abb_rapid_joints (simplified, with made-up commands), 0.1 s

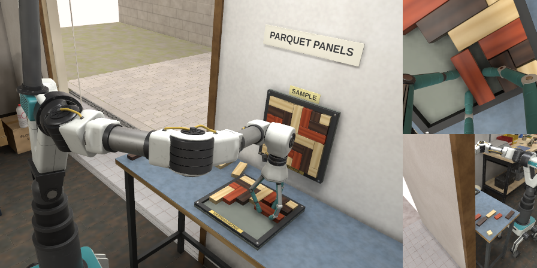R joints 114 65 -119 90 97 -78 72, 598 -507 27, 0 0 -100, 64 -76 0, 44, tips 0 -27 198, 28 15 200, -23 11 199. Torso joints 265. Base. Camera -162 -1114 797, 53 71 -46, 81 -58 5
MoveAbsJ [114.2,65.4,-118.9,90.0,97.1,-77.5,71.9], v10, fine, tool0;
g_MoveTo 43.8;
Set_thumb [0.0,-27.3,198.3];
Set_index [28.3,15.2,200.1];
Set_middle [-23.0,11.0,199.0];
Set_torso [265.5];
Set_base [0.0,0.0,0.0];

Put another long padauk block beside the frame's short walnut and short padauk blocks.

MoveAbsJ [115.2,72.0,-118.3,97.7,91.8,-71.5,74.8], v400, fine, tool0;
g_MoveTo 48.2;
Set_thumb [0.0,-30.3,198.3];
Set_index [30.3,16.2,200.1];
Set_middle [-25.0,13.0,199.0];
Set_base [0.0,-0.1,0.0];
